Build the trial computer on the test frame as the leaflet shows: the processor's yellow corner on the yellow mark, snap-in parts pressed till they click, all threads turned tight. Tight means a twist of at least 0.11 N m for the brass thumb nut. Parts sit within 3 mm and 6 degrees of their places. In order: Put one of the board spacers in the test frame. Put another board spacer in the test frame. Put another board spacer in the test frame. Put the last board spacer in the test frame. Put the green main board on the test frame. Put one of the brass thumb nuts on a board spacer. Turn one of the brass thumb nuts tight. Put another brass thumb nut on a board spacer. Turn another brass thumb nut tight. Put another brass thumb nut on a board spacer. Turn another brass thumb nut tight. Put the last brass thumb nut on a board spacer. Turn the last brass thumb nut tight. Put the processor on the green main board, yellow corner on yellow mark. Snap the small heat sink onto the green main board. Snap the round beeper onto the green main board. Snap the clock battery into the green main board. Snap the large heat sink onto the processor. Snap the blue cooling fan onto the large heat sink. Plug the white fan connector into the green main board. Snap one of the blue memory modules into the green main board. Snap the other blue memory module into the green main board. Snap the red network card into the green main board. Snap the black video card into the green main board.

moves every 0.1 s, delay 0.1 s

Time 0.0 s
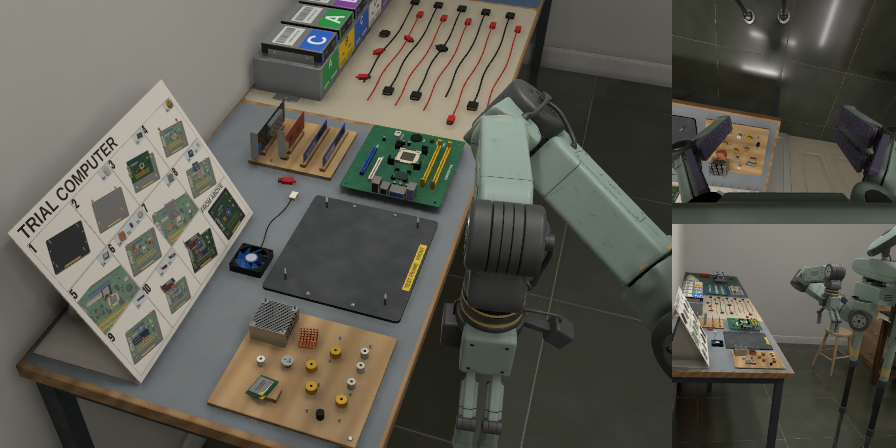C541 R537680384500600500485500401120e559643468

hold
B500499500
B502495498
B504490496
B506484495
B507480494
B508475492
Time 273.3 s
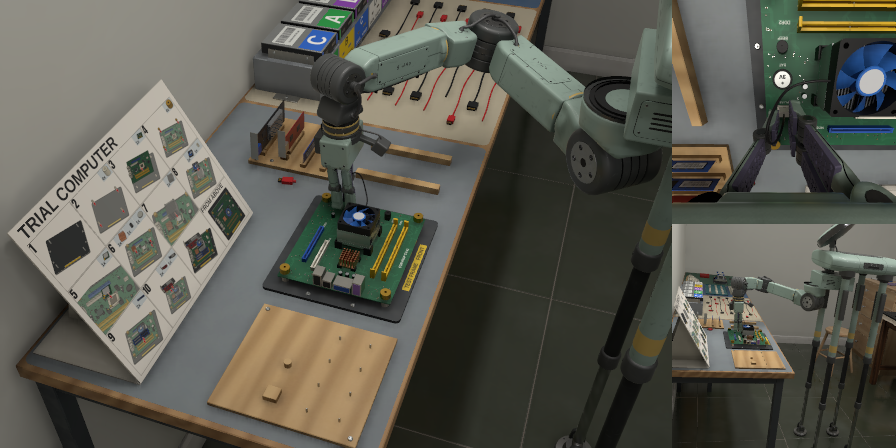C541 R501721525508600497466499406012e568671581

R499509500498500493500e492493495
hold
R499508500
R499508500500500499500
hold
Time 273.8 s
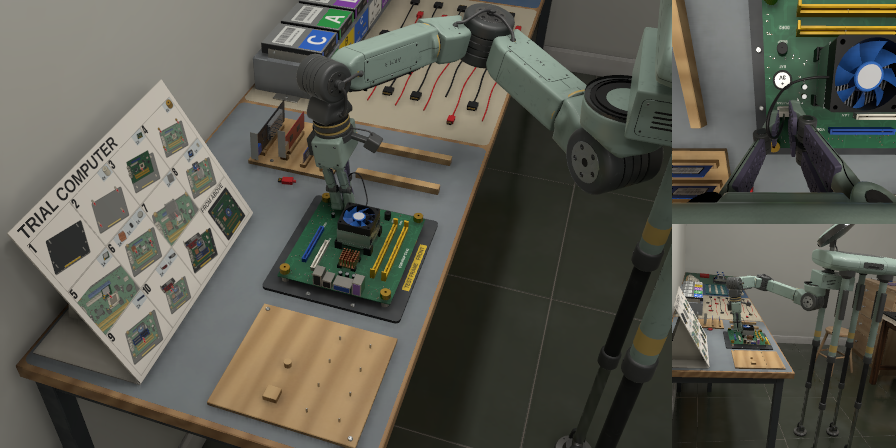C541 R501721526515599495466500406012e566668580

R499508500500500500500
R499507500
R499503500
R499499500
R499498500
hold
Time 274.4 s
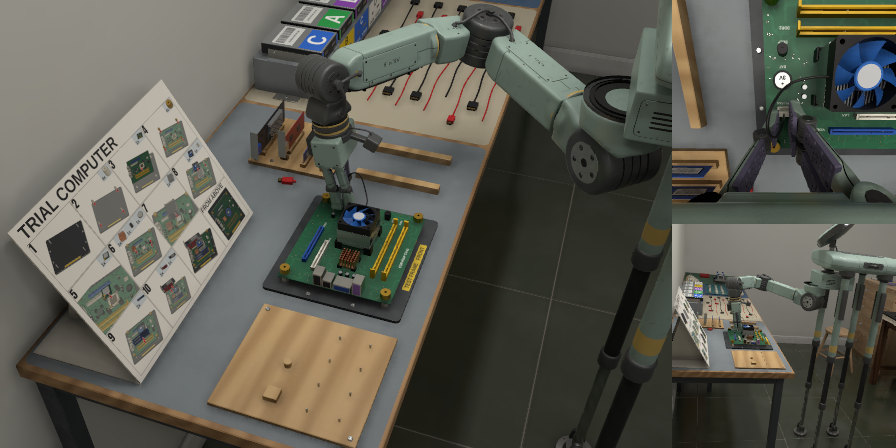C541 R501721526515599495466500406012e566668580

hold
R499499500500500500510
R499500500500500500509
hold
R500500500
hold
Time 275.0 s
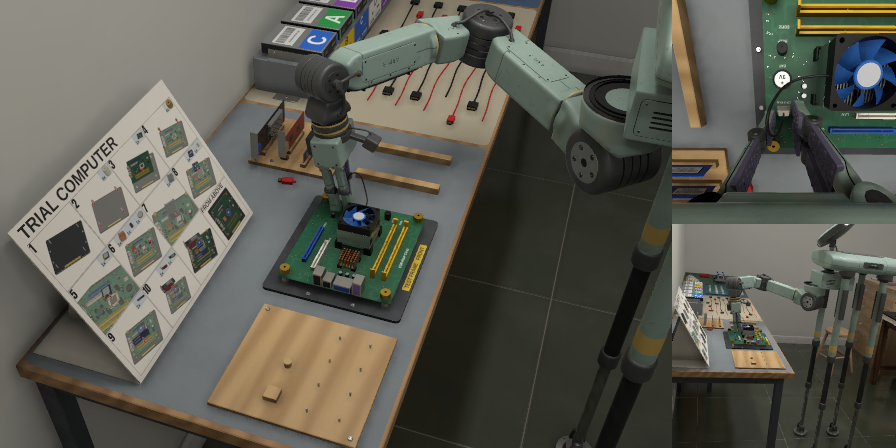C541 R501721526515599495466500406021e566668580

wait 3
R497495501
R493490502
R490484503e496483495
R487481504e495474492
R486479505e495477492
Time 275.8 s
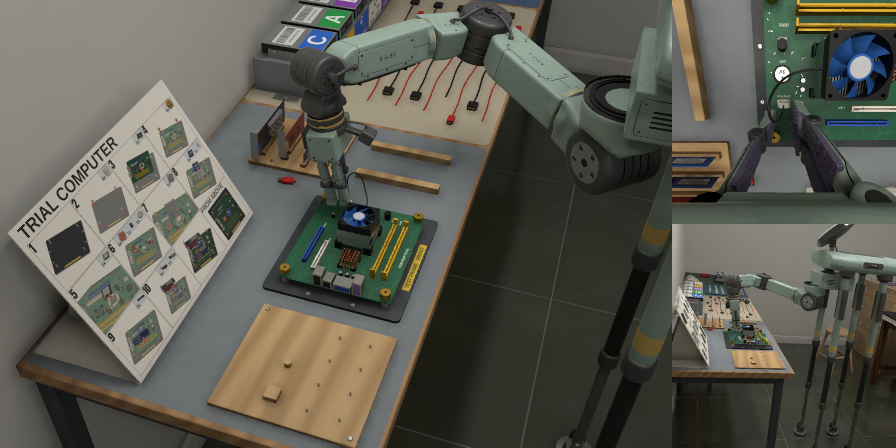C541 R498716527515599495466500406021e564661578

R487480506500501501496
R492488509500506501500
R498496514501513501500
R501500526502525502500
R501501538502535503500
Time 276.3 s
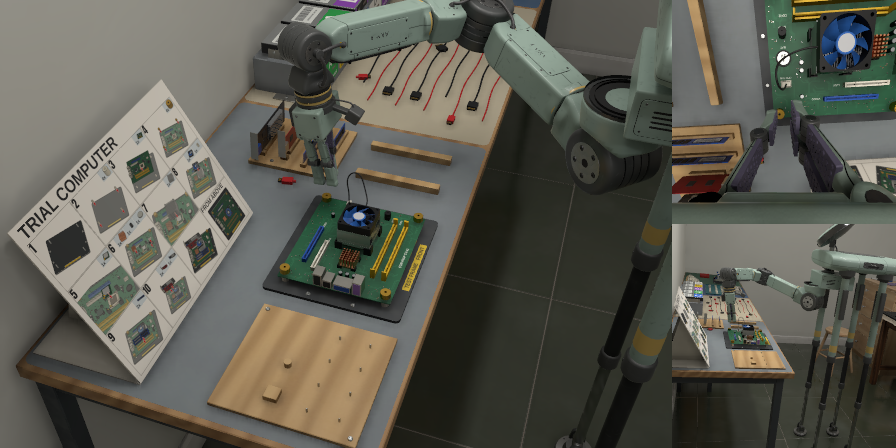C541 R494709532513599493454500411017e567657578

R502501548503544504500
R502500553504550504500
R502501555505551503500
R502505553505550501500
R502513550505547500500
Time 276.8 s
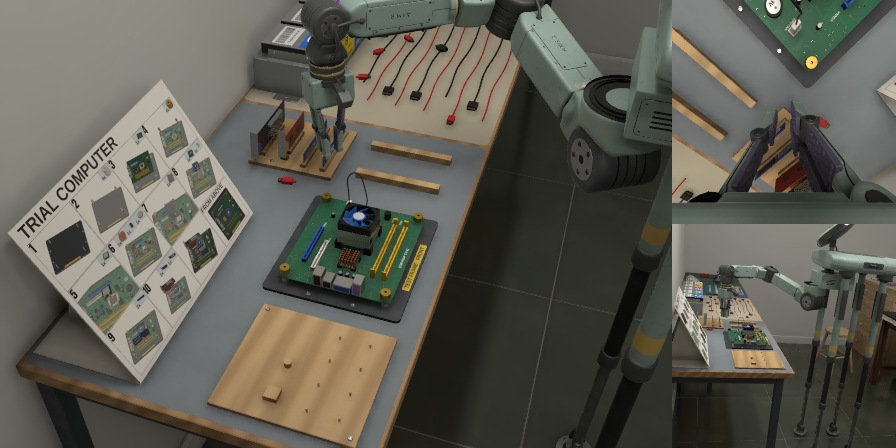C541 R495710558501600494403500476017e583654584

R502520544505542500500
R501519532504530500500
R501514520503519500500
R501507509502509500500
hold
